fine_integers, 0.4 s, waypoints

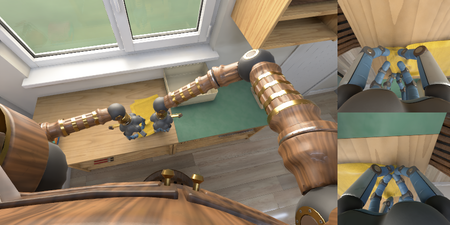R 462 115 867, -1 3 -100, -89 45 2, 2, tips 0 -12 179, 8 7 177, -5 10 178, -19 -1 173. L 409 248 886, 7 -19 -98, 45 88 -14, 38, tips 0 29 179, 29 0 179, 0 -29 179, -29 0 179. Base. Camera 101 13 1778, 46 7 -88, 15 -99 0
46194,11522,86695,-16392,26708,526,233,0,-1151,17918,838,707,17651,-459,1042,17762,-1943,-76,17257,40858,24754,88565,6921,29379,-2657,3808,0,2885,17875,2889,28,17914,-1,-2883,17862,-2900,-31,17899,0,0,0

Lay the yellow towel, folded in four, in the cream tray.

46174,11521,86643,-16385,26717,510,0,0,1574,16086,-2322,29,15168,-10,-2415,15073,153,-35,15950,40407,24486,87153,6615,28581,-4145,3895,0,2889,17846,2862,43,17853,20,-2962,17881,-2846,-35,17883,-3,-10,1
